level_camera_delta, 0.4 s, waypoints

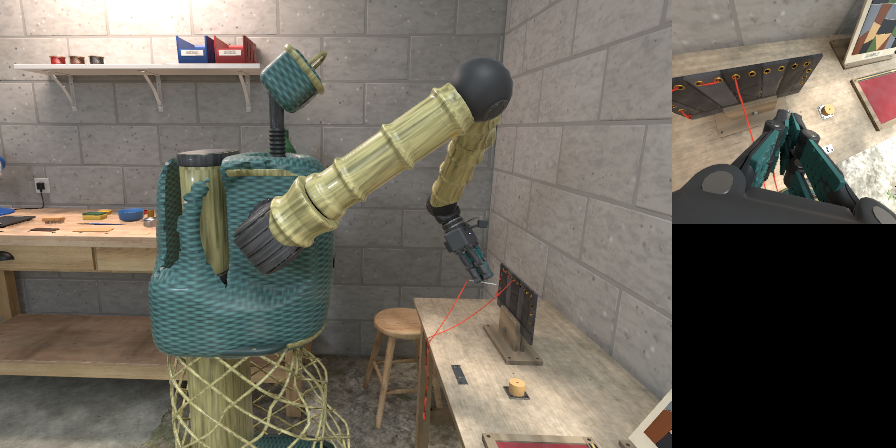R 415 396 1141, 46 82 -34, -59 -1 -81, 3. Base. Camera 1326, 0 22 98, 100 0 0

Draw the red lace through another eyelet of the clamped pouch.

R539508507502437501497 B500500500
